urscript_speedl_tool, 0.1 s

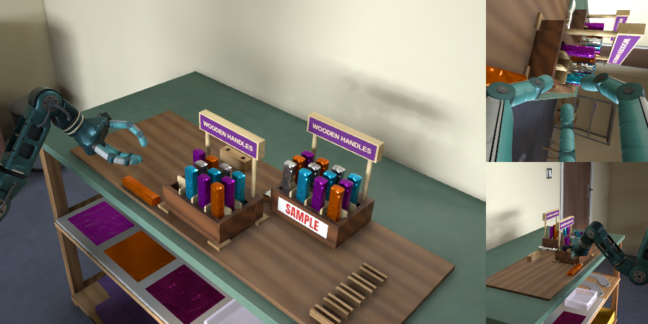R -246 692 1094, 93 33 -17, 20 -83 -53, 41, tips 0 -29 152, 24 14 152, -25 15 152. Base. Camera 834, 1 55 84, 100 -2 0

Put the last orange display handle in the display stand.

speedl(in_tool([-0.021, -0.118, -0.045, 0.00, -0.96, 1.19]), a=5)
rq_move(185)
set_thumb([0.000, 0.000, 0.000])
set_index([0.000, 0.000, 0.000])
set_middle([0.000, 0.000, 0.000])
set_base([0.000, 0.000, 0.00])
